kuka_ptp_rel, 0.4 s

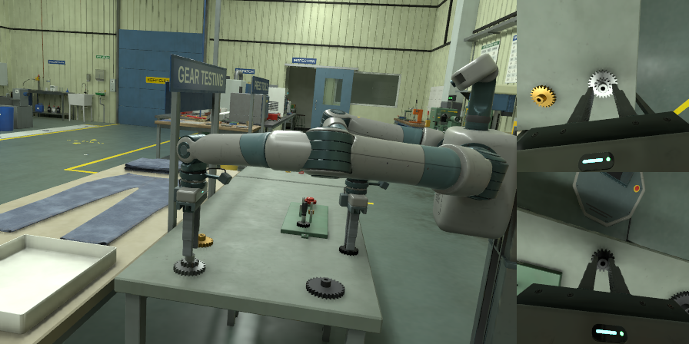R joints 99 -4 -101 116 93 -75 101, 370 123 27, 0 0 -100, -29 96 0, 24. L joints 100 42 -110 58 -77 83 -153, 744 455 62, 0 0 -100, -22 97 0, 44. Torso joints 674. Base. Camera 285 1348 471, 30 -93 -20, -94 -32 7

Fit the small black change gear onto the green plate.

R: PTP_REL {A1 2.51, A2 3.52, A3 2.64, A4 1.25, A5 3.42, A6 -1.64, A7 -2.58}
R: GRIP(0.0)
L: PTP_REL {A1 0.04, A2 0.01, A3 -0.01, A4 0.10, A5 -0.02, A6 0.00, A7 0.09}
